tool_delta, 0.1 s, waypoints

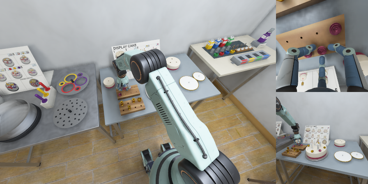R -116 697 523, 1 100 -1, -87 1 49, 38, tips 0 -27 146, 23 13 147, -23 14 146. Base. Camera 746, 0 82 57, 100 0 0

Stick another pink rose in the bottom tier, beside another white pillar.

R500500502500500500493t500503500i496498500m503498500 B500500500
